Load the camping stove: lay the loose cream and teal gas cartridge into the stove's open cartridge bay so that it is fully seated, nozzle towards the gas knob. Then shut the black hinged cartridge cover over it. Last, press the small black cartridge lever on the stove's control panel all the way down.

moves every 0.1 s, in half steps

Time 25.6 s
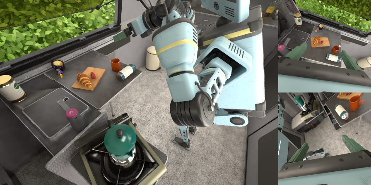C546 R558585477459561433432528567110e625609538 L484552381428552545551496586110e539572298

L500500500500500500496
L502516502507498497500
L503540505517498493493
L505568509528496489500
L506588513537492484500
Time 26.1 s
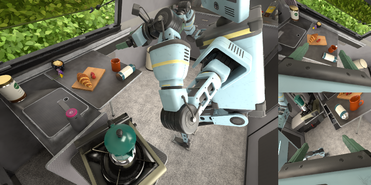C546 R558585477459561433432528567110e625609538 L484562382430549552548479585099e535588302

L510594524538488478495
L516586539533484471500
L519572554526480466500
L519558566520478463500e481472505
L519544566514480464500e468444507
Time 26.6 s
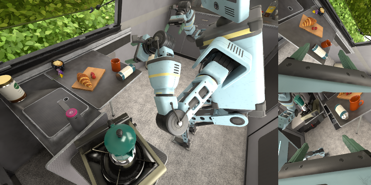C546 R558585477459561433432528567110e625609538 L489582396435555553522446582094e533605309

L517532556509482469500
L515524545507484473500e460472536
L516524551505484470500e442512580
L519528568504480464500e431522608
L519534580502474462500e436504613
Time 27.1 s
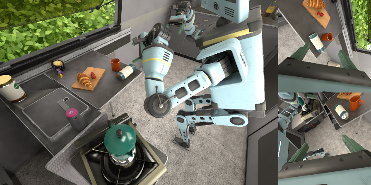C546 R558585477459561433432528567110e625609538 L493590411445570545489440580094e520601324

L520540585498470463500e446484607
L518552586495466467500e455474600
L514560587490462472500e462470603
L509558579487464480500e472470595
L504550561486470488500e483470580
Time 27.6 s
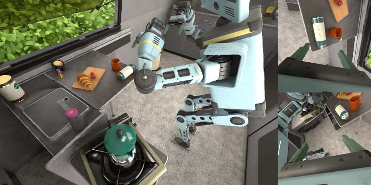C546 R558585477459561433432528567110e625609538 L497604433453585522450453573094e508594352

L501554555486470489500e488468573
L498562559483468491500e491464580
L493574556483464491500e495466576
L486586548488464488500e501476567
L481580529494470489500e503488543
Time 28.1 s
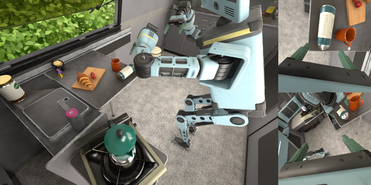C546 R558585477459561433432528567110e625609538 L494623447459591496425469559094e507586373

L480564509499482492500e500494510
L486538500503492494500e499496494
hold
hold
hold
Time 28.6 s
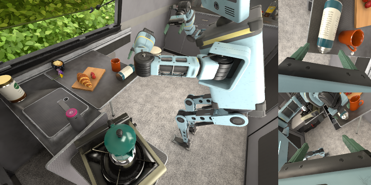C546 R558585477459561433432528567110e625609538 L492630447462593494421471554094e507585374

L488522496
L475544492
L471556489
L473552493
L479544494
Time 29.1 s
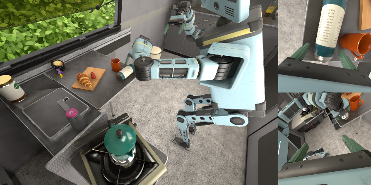C546 R558585477459561433432528567110e625609538 L486642445463593494421471554094e507590372

L485534495
L492520499
L498506500
hold
L500500500500500500460
L500500500500500500460
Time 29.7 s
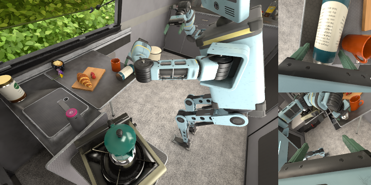C546 R558585477459561433432528567110e625609538 L485645445463593495421471554092e507592371

L500500500500500500460
L500500500500500500460
L500500500500498500460
L500500500500498500490
L500500500500500500490
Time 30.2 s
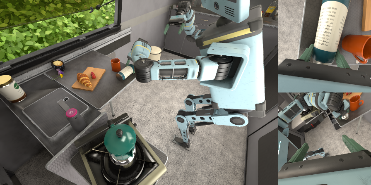C546 R558585477459561433432528567110e625609538 L485645445463593494420471553065e508592372

L500500500500500500490
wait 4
L499474496
L499444494
L498412488e493454491
L497396479496500501500e494444487
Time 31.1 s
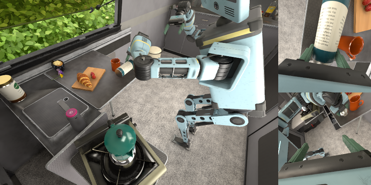C546 R558585477459561432432528567110e625609538 L484632443463593494420471553065e507587370

L491402454486500500500e495444479
L488424429476500498500e498436473
L485460420472500497500e501434470
L485486422474500500500e503442470
L484502412472502495500e504452462
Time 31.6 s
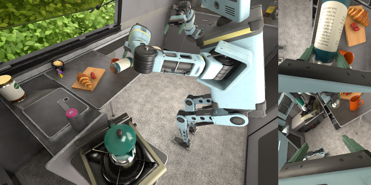C546 R558585477459561432432528567110e626609538 L481619424464590475420484558065e506571362

Re500500502 L486500400473502491500e509460449
L490492389478504488500e511474433
L492486387484506485500e517474420
L497480396490506484500e521478420
L501480411495504483500
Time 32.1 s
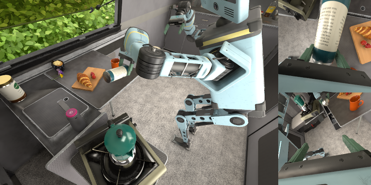C546 R558585477459561433432528567110e625609539 L479617396474589463423503563065e510563343

L501482419497504483500
L497480418501506484500
L498488404503508480500
L496496392506508479500
L490510389509508481500e546524416
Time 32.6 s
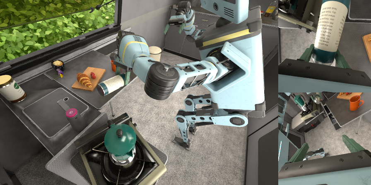C546 R558585477459561432432528567110e625609539 L478614370489594468429515569065e518567322

L485526394511510484500e549524423
L482540400514510486500e548534431
L481548408514508488500
L484542426512506492500
L488528451509504495500
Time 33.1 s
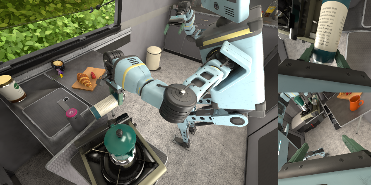C546 R558585477459561433432528567110e625609539 L473625346498598481436513576065e530575306

L494512477
L497502491
L500498500
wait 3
L500498502
hold
L500498502
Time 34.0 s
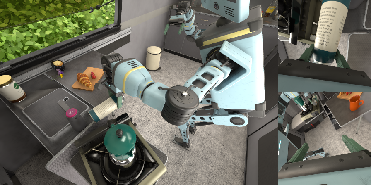C546 R558585477459561433432528567110e625609538 L473626345498598482436513576065e532576304

hold
hold
L493512481497500491500
L487528459495502483500
L481540444492502476500
L480544438490502474500
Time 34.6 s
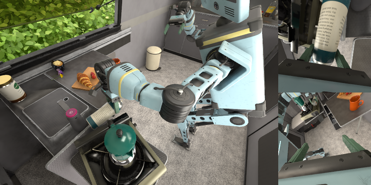C546 R558585477459561433432528567110e625609539 L470631338510597479439522576065e529576307

L480544440491500478500
L482546448492500485500
L487546457
L489544466498502498500
L492536474
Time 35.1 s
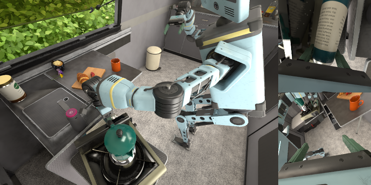C546 R558585477459561433432528567110e625609539 L466644324522594475443534575065e524578312

L493528483
L494520487e493498505
L496516489500500500510
L497508495500500500508
hold
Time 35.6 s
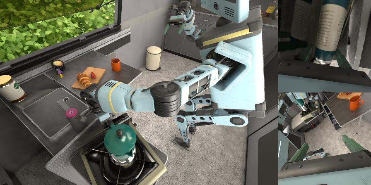C546 R558585477459561433432528567110e625609539 L465650321523594475444534576073e523579314

L500500500
hold
hold
hold
hold
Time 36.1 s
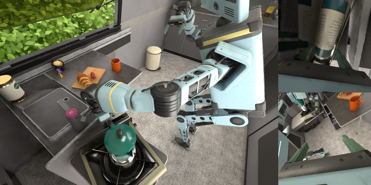C546 R558585477459561433432528567110e625609539 L465650321523594475444534576073e523579313

hold
L502496502
L504480513
L508458526500500502484
L510438538498500512500
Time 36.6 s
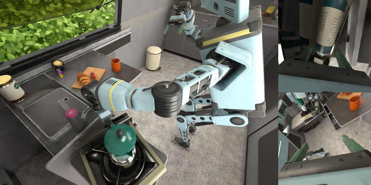C546 R558585477459561433432528567110e625609539 L465645324522594475444534576069e524578312

L511428542496502524470
L516428539495506532500
L521434532496506536482
L529444523496506538500
L536452516494506537487
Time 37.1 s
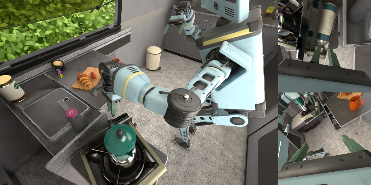C546 R558585477459561432432528567110e625609539 L471627333492595470439519577025e535578301

L541458511494506537500
L544462503496506538488
L555464487496506536500
L564468470494506534500
L560480459496504522500
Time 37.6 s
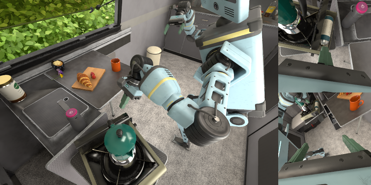C546 R558585477459561432432528567110e625609539 L484617331458585467440501580000e553584289

L551494452498502510500
L542510442
L537524439
L520540453
L503556470e535514496
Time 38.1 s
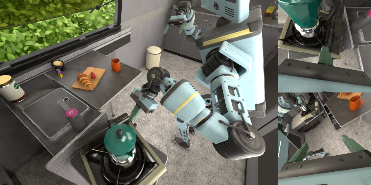C546 R558585477459561433432528567110e625609539 L495620317454583467441499580000e574589283

L483556491
L472544508
L468522523
L466502535
L467502541e440490516
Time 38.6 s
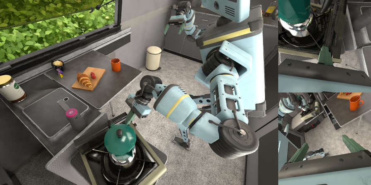C546 R558585477459561433432528567110e626609538 L488629320455583467440499580000e568588284

L467510541e444494517
L471518538
L474526534
L479534531
L481538527
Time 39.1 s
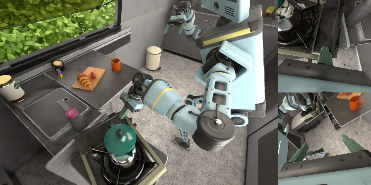C546 R558585477459561433432528567110e625609538 L481635330455583467440499580000e554585289

L487538518
L492536511
L497530508
L495538507
L493534503
